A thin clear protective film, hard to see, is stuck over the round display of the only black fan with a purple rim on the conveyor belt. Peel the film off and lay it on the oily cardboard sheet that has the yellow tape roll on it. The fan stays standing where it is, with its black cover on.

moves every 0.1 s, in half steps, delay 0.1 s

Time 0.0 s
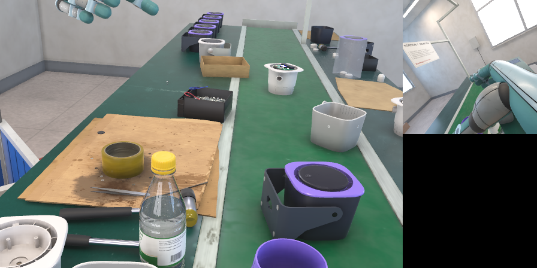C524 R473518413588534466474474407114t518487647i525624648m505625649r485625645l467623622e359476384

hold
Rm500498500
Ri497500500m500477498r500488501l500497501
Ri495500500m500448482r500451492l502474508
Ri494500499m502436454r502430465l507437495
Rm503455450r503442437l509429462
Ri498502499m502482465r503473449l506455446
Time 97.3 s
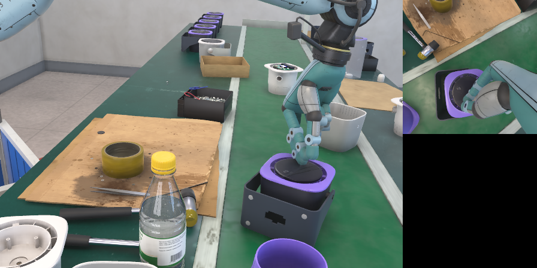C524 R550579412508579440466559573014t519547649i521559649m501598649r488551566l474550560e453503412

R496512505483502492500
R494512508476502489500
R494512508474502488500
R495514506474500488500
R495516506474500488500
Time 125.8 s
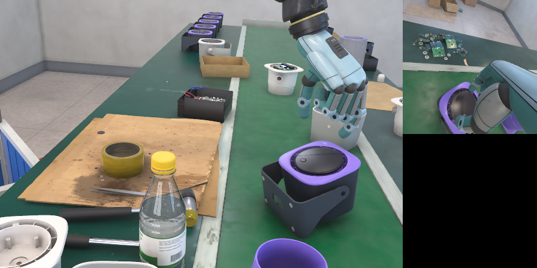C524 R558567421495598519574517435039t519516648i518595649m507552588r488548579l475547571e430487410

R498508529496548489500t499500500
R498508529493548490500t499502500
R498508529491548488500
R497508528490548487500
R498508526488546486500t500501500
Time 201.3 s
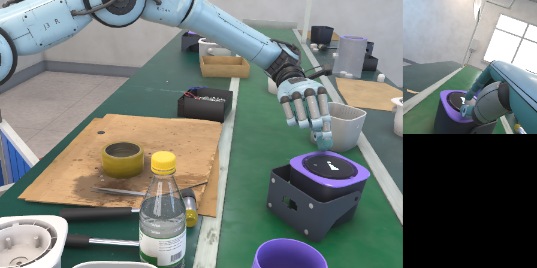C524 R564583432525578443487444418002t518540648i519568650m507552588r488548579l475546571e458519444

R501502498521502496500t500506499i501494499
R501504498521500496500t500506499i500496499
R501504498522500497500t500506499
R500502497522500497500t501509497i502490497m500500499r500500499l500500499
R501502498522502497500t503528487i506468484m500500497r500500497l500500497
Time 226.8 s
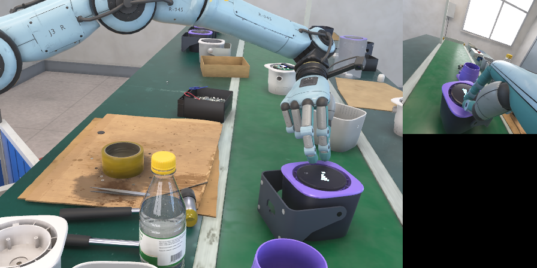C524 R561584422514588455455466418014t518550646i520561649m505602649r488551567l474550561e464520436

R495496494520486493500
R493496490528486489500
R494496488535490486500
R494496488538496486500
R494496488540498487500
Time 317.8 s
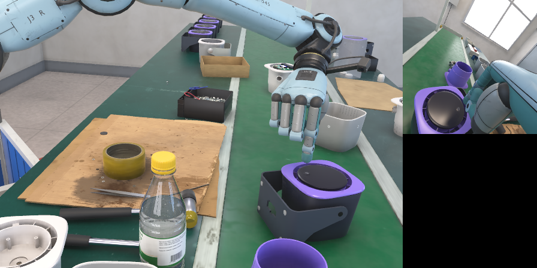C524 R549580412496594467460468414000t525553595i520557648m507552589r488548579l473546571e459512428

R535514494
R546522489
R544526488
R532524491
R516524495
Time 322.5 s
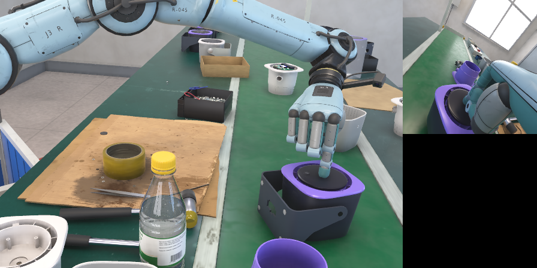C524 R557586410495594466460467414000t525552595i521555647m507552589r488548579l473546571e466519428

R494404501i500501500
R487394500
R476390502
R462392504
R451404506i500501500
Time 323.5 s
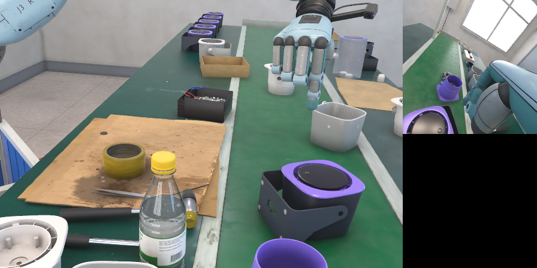C524 R547556411496594467460468414000t525552596i521554647m507552589r488548579l473546571e454505426

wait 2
Ri499502501
Rt500501507i499507503m500500505r500500501
Rt498491535i498533507m499505525r500498515l501498506
Rt494463551i500552504m498531550r499512545l501500531
Rt494441541i504556499m498560552r497545562l497529555
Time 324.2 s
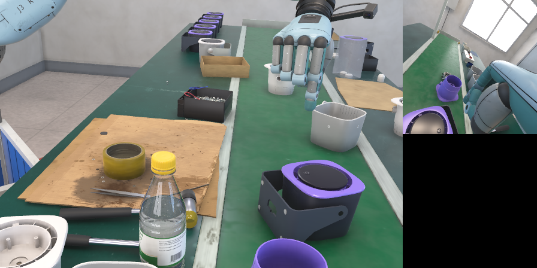C524 R547555411496594467460468414000t525553608i520565650m507551598r488547583l474545572e454505426

Rt496449517i503531497m499557532r498574547l491564547
Rt498469500i504519496m500536509r499563519l493570518
Rt499487497m500519500l498542498
Rm500511499r500512498l501518494
hold
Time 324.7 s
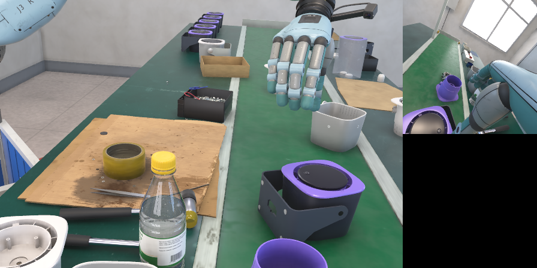C524 R547555411496594467460468414113t518489647i524623649m505618650r486621646l466614627e454505426

R492496504l500506497
R466480519m500501500
R435464534
R412450544
R408448546e425432506
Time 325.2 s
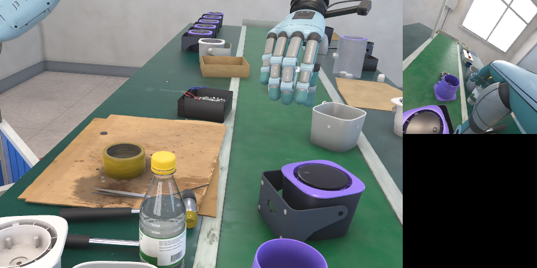C524 R543553413496594467460468414114t518487647i525624648m505624649r485626645l467623622e450502427

R419454542e436432505
R435464534e450440503
R449476524e463456502
R468488513
hold
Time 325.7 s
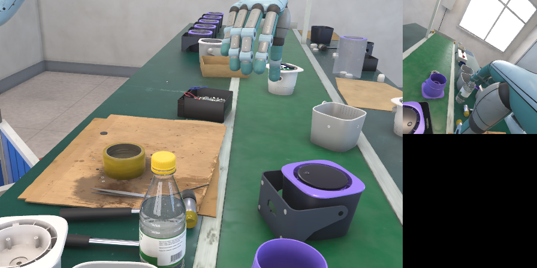C524 R528545421497594467460468414114t518487647i525624648m505624649r485626645l467623622e438490427

hold
hold
hold
hold
hold
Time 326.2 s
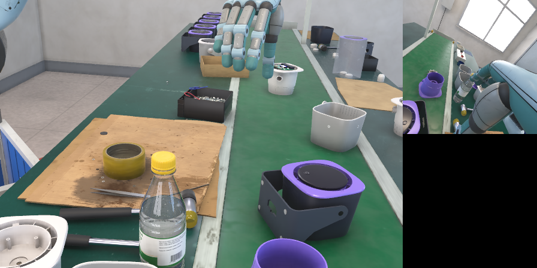C524 R525544421496594467460468414114t518487647i525624648m505624649r485626645l467623622e436488427

hold
hold
hold
hold
hold
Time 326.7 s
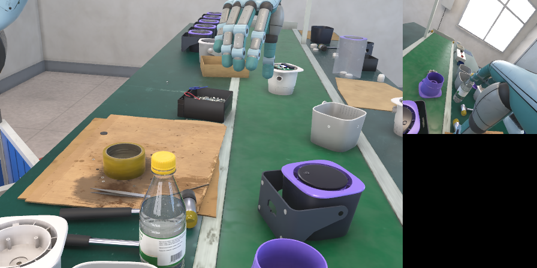C524 R525544421496594467460468414114t518487647i525624648m505624649r485626645l467623622e436488427

done
